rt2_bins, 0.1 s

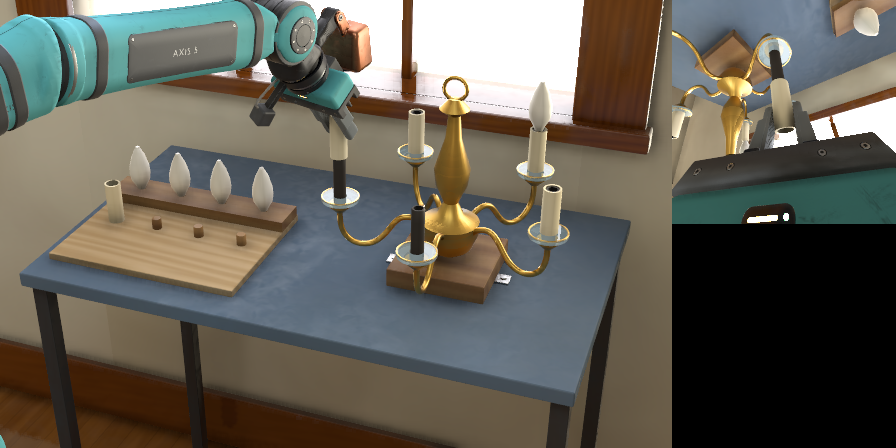R 698 -238 239, 53 -20 -83, 35 94 0, 25. Base. Camera -699 -711 912, 82 28 -49, 32 -95 -1

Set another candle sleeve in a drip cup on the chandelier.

0 128 128 127 128 128 128 206 128 128 128
